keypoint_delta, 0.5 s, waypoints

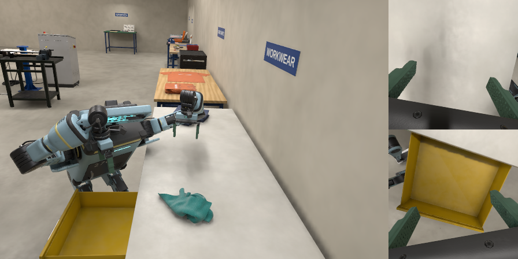R -328 577 960, 6 100 4, 56 0 -83, 110. L -15 602 1325, -2 99 -14, -100 0 9, 110. Base. Camera 1614, 2 39 92, 100 -5 0

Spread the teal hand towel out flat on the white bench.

R500500500500501500500501500 L499501499501500502501499501 B542471500
